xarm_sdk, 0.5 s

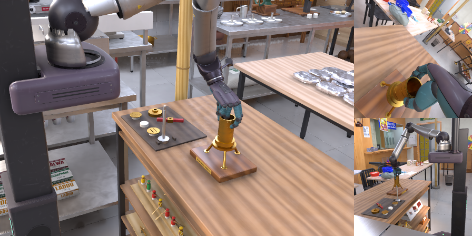R 554 -14 174, 1 0 -100, 23 -97 0, 47, tips 16 14 124, 24 76 125, 6 76 125, -10 43 56, -22 41 51. Base. Camera -172 -894 750, 46 77 -45, 87 -49 5
arm.set_servo_cartesian([554.2, -13.7, 174.3, -179.8, -0.4, 13.5])
arm.set_gripper_position(414)
arm.move_thumb(15.6, 14.3, 124.5)
arm.move_index(23.6, 76.3, 125.2)
arm.move_middle(5.7, 75.9, 125.2)
arm.move_ring(-9.9, 42.8, 55.8)
arm.move_little(-21.7, 41.4, 51.2)
base.move(0.0, 0.0, 0.0)

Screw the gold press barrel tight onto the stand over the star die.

arm.set_servo_cartesian([554.1, -11.1, 174.3, -179.9, 0.2, -58.3])
arm.set_gripper_position(285)
arm.move_thumb(18.5, 37.9, 120.2)
arm.move_index(22.6, 65.8, 123.3)
arm.move_middle(6.4, 66.6, 122.0)
arm.move_ring(-10.0, 43.0, 55.3)
arm.move_little(-21.0, 40.6, 52.0)
base.move(-0.2, -0.2, 0.0)
